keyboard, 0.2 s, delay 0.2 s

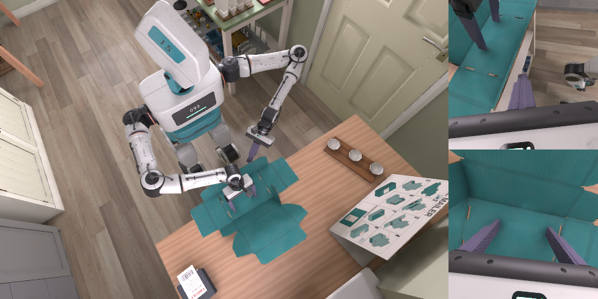R -10 1156 237, 16 96 -24, -83 0 -55, 110. L 25 1140 443, -36 77 -53, -81 2 59, 0. Base. Camera 1954, -8 91 40, 100 9 0

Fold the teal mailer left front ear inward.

L> d22 r3 w4 i1 e5 l2
